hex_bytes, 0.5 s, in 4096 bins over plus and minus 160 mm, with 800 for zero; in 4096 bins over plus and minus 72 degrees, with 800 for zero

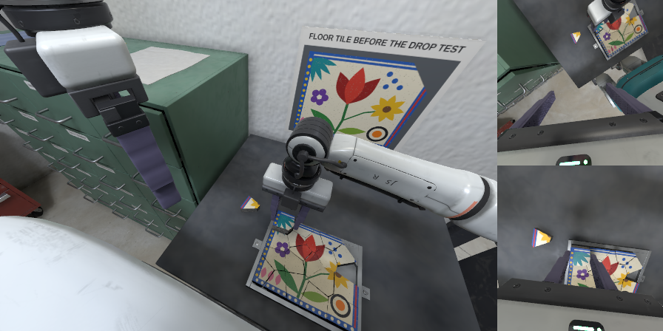R 96 439 228, 0 100 0, 91 0 -42, 50. L -144 192 183, 0 100 0, 63 0 -77, 128. Base. Camera 500, 0 72 69, 100 0 0

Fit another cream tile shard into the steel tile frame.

7EF80B88B800800800AE6800800800800800800000800800800
